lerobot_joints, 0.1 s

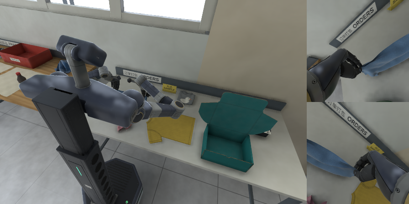R joints 38 69 -81 108 41 -88 62, 497 -111 123, -5 0 -100, 100 0 -5, 0, tips 16 39 123, 21 55 124, 4 54 125, -12 51 121, -28 53 110. L joints 44 66 -79 109 41 -88 55, 496 144 121, -6 0 -100, -100 0 6, 0, tips 15 -41 123, 21 -55 126, 4 -53 125, -13 -48 121, -27 -51 109. Torso joints 546. Base. Camera -417 -473 923, 72 22 -66, 33 -94 4
{"right_j1.pos": 38.1, "right_j2.pos": 69.2, "right_j3.pos": -81.3, "right_j4.pos": 107.5, "right_j5.pos": 41.1, "right_j6.pos": -88.4, "right_j7.pos": 62.3, "right_grip.pos": 0, "right_thumb_x.pos": 16.1, "right_thumb_y.pos": 39.4, "right_thumb_z.pos": 122.6, "right_index_x.pos": 20.8, "right_index_y.pos": 54.9, "right_index_z.pos": 124.2, "right_middle_x.pos": 4.0, "right_middle_y.pos": 54.4, "right_middle_z.pos": 124.7, "right_ring_x.pos": -12.2, "right_ring_y.pos": 51.2, "right_ring_z.pos": 121.4, "right_little_x.pos": -28.0, "right_little_y.pos": 52.5, "right_little_z.pos": 109.6, "left_j1.pos": 43.9, "left_j2.pos": 66.0, "left_j3.pos": -79.2, "left_j4.pos": 108.5, "left_j5.pos": 41.3, "left_j6.pos": -88.3, "left_j7.pos": 55.2, "left_grip.pos": 0, "left_thumb_x.pos": 15.1, "left_thumb_y.pos": -41.3, "left_thumb_z.pos": 123.4, "left_index_x.pos": 21.4, "left_index_y.pos": -54.5, "left_index_z.pos": 125.7, "left_middle_x.pos": 4.1, "left_middle_y.pos": -52.9, "left_middle_z.pos": 124.9, "left_ring_x.pos": -12.6, "left_ring_y.pos": -48.4, "left_ring_z.pos": 121.4, "left_little_x.pos": -27.5, "left_little_y.pos": -50.6, "left_little_z.pos": 109.2, "t1.pos": 546.2, "forward.pos": 0.0, "left.pos": 0.0, "turn_left.pos": 0.0}

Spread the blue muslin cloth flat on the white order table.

{"right_j1.pos": 36.7, "right_j2.pos": 68.3, "right_j3.pos": -81.3, "right_j4.pos": 102.0, "right_j5.pos": 42.4, "right_j6.pos": -86.1, "right_j7.pos": 59.7, "right_grip.pos": 0, "right_thumb_x.pos": 16.2, "right_thumb_y.pos": 41.1, "right_thumb_z.pos": 122.3, "right_index_x.pos": 20.7, "right_index_y.pos": 52.9, "right_index_z.pos": 123.5, "right_middle_x.pos": 4.1, "right_middle_y.pos": 52.9, "right_middle_z.pos": 124.0, "right_ring_x.pos": -12.2, "right_ring_y.pos": 51.2, "right_ring_z.pos": 121.4, "right_little_x.pos": -27.9, "right_little_y.pos": 53.0, "right_little_z.pos": 109.6, "left_j1.pos": 42.2, "left_j2.pos": 65.3, "left_j3.pos": -79.1, "left_j4.pos": 103.0, "left_j5.pos": 42.5, "left_j6.pos": -86.2, "left_j7.pos": 52.7, "left_grip.pos": 0, "left_thumb_x.pos": 16.0, "left_thumb_y.pos": -46.7, "left_thumb_z.pos": 121.4, "left_index_x.pos": 20.9, "left_index_y.pos": -49.5, "left_index_z.pos": 123.9, "left_middle_x.pos": 4.2, "left_middle_y.pos": -53.1, "left_middle_z.pos": 124.6, "left_ring_x.pos": -12.6, "left_ring_y.pos": -49.0, "left_ring_z.pos": 121.4, "left_little_x.pos": -27.4, "left_little_y.pos": -50.5, "left_little_z.pos": 109.2, "t1.pos": 546.2, "forward.pos": 0.2, "left.pos": 0.0, "turn_left.pos": 0.0}
